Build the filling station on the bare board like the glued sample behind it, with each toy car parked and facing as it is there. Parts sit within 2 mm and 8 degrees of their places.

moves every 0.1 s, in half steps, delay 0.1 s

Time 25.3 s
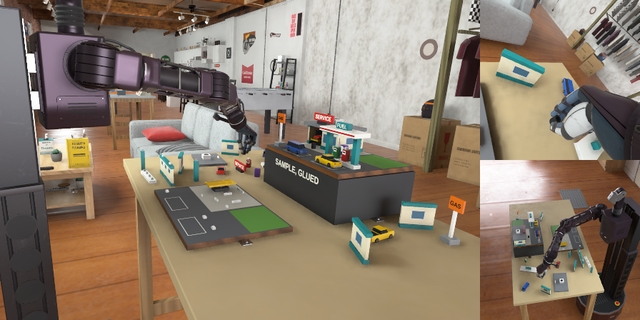C514 R507573577500600500567500574006t512529604i521547606m505547605r492533551l483533546e482512497

R471474401501468502500t502511497r500500498e565464392
R469484393501458502500t502512497i498491497m500495498r500500498l500501498
R470490395498452501500t502513496r500501498
R471496397498448501500
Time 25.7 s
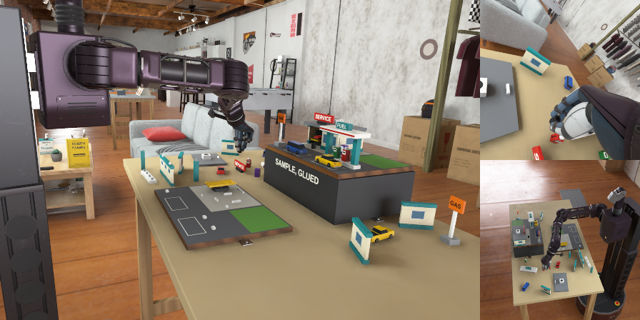C514 R502568559500600501550499587005t512529605i521546606m506547605r492533549l482533544e494505477

R470498399498448501500t503513496l500501499
R469500398498450501500m499495497r499501499
R469500398500450500500e509476403
R470500399500450500500e503476408
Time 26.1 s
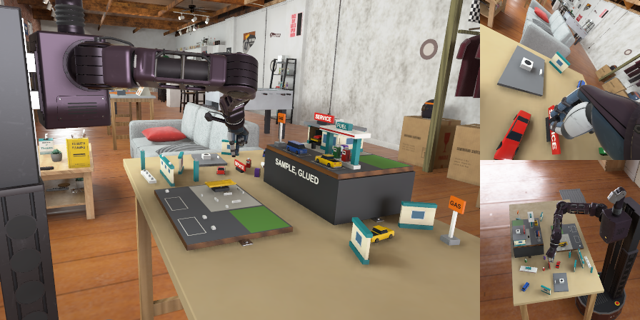C514 R497567540501600500519500598005t512529604i521546606m505547605r492535548l482534543e499502456

R470500399498450501500
R470500399498450501500
R470502399498448501500
R470502399501448502500
